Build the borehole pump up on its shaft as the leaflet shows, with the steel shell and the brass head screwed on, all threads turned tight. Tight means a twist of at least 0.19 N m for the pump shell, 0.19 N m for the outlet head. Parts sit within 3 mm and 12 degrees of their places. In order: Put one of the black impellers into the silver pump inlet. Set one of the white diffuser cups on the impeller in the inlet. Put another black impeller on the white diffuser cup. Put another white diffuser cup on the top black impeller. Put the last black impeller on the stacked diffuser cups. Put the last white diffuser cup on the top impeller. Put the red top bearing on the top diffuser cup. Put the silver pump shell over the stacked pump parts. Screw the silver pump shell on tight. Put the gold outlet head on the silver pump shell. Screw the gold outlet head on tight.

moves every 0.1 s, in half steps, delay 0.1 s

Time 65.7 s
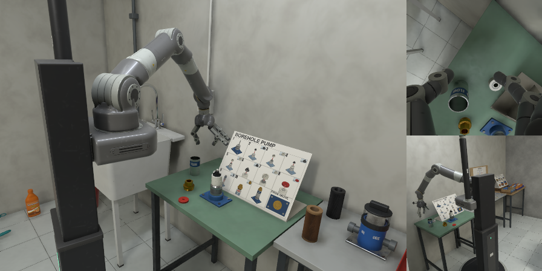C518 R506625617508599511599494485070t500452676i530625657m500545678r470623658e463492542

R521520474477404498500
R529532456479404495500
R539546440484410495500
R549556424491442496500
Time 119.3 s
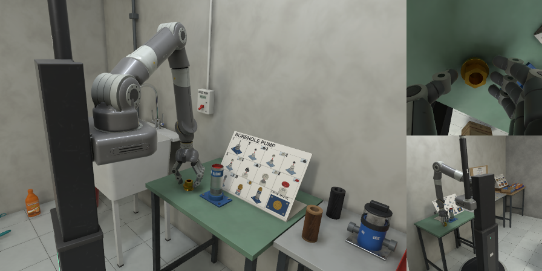C518 R485653550506600499598494479057t500459676i530539678m500539678r470539678e466487538

Rt500512500i500488500m500488500r500488500
Rt500511500i500489500m500490500r500495500
Rt500504500i500495500m500501500r500495500
Rt500499500i500495500r500495500
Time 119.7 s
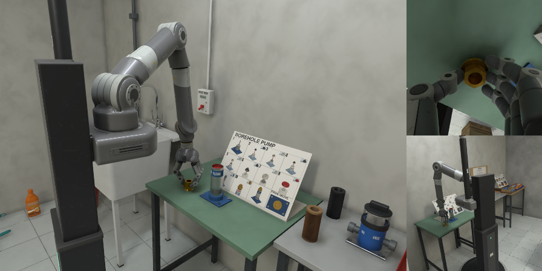C518 R485653550506600499598494479033t500472676i530525678m500528679r470525678e466487538

Rt500505498i500500499m500495498r500497499
Rt500510497i500497499m500490498r500496499
Rt500515495i500496498m500488497r500495498
R500498500
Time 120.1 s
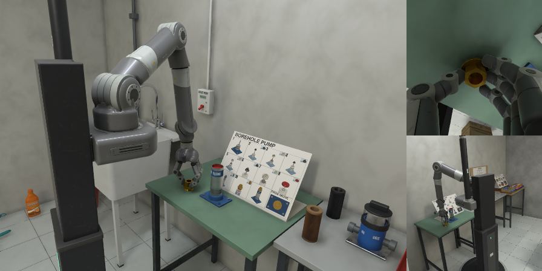C518 R485653550506600499598494479032t500474675i530521677m500529678r470521677e466487538

R502482499i500496499m500488497r500496499
R502462499500496500500m500486497
R500436500500466500500m500485496
R499414498500430500500m500484496
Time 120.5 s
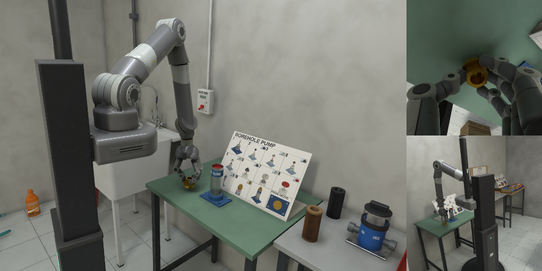C518 R485648550506600499599494484031t500476675i530517676m500531679r470516676e465484536

R501410497500410500500
R501418497500404500500
R502428499500402500500
R502432499500400500500
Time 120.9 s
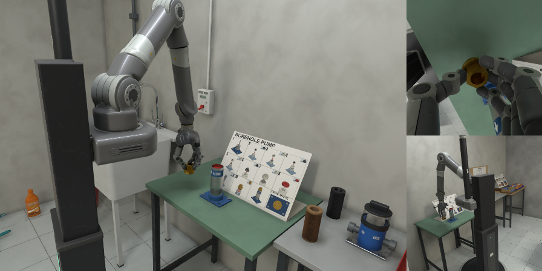C518 R485629550505600504586493551031t500476675i530516676m500531679r470516676e464468523

R505436497498402501500
R512438492498404501500
R519446488500406500500
R526452485500408500500
